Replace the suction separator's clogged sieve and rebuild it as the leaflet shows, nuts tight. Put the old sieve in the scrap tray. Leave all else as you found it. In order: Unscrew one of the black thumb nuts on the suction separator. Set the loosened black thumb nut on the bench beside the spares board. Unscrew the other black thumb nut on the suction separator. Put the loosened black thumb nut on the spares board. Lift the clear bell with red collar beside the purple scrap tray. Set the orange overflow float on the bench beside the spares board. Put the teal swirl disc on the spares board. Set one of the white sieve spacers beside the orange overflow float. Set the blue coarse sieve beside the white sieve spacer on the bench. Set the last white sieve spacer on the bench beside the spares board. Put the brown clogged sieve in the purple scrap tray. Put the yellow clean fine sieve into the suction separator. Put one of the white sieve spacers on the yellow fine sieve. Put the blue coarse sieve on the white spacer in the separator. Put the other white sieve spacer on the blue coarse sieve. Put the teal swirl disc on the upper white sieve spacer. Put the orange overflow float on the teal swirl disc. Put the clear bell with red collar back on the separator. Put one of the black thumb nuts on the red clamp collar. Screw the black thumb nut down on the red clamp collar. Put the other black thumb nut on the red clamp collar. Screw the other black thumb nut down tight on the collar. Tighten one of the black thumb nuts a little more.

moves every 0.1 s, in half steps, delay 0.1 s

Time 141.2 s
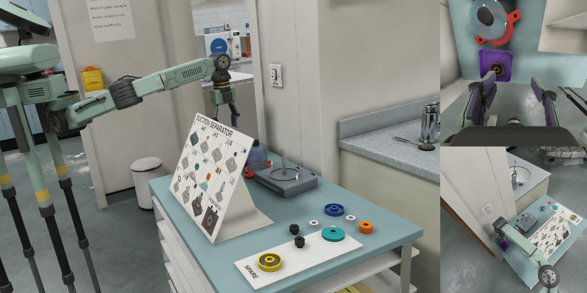C518 R496591591500600500411500454068e415544555

B505490500
B506487500
B507483500
B508480500
B510477500
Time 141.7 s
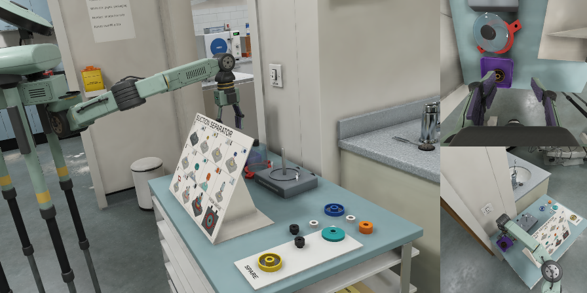C518 R501591583500600500411500454068e420544547

R500500500 B511475500
B512473501
B513470501
B514468500
B515465500
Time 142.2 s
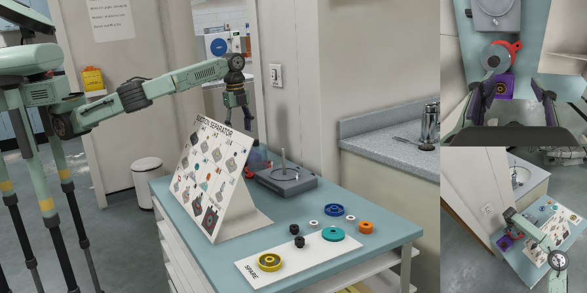C518 R509591571500600500411500454068e427544537

B516463500
B517462500
B517461500
B518459501
B519457501
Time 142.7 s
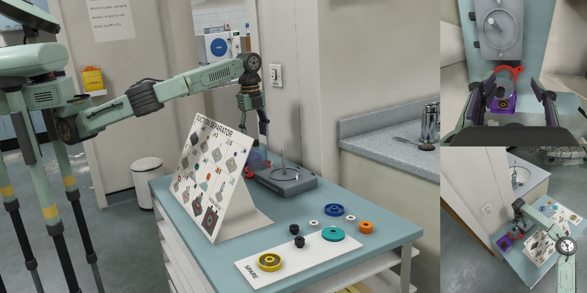C518 R523591551500600500411500453068e442544514

B519456500
B519456500
B519455500
B520455500
B520454500
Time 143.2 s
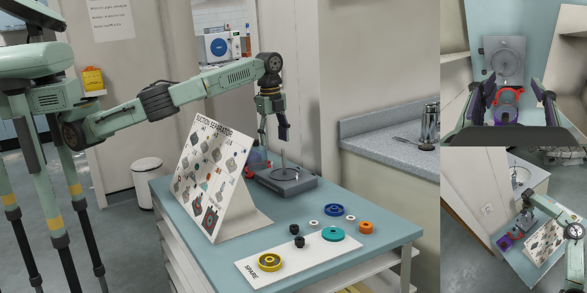C518 R536591531500600500411500453068e453544497

B520455501
B519455501
B519456500
B519457500
B519458500
